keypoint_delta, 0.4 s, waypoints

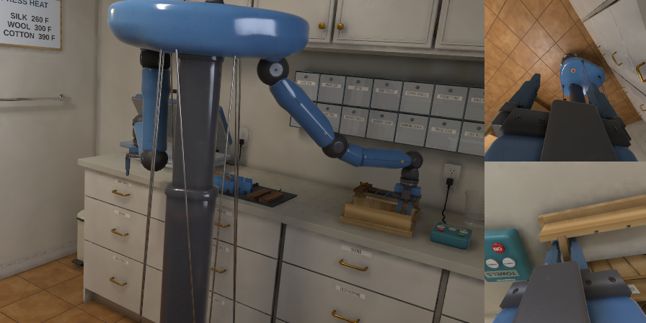R 683 522 1680, 0 100 0, -90 0 44, 24. L -410 499 1912, 0 100 0, 99 0 11, 94. Base. Camera 591, 2 21 98, 100 -9 0

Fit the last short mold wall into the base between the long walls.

R486464508501500503499500498 L500500500 B500500500
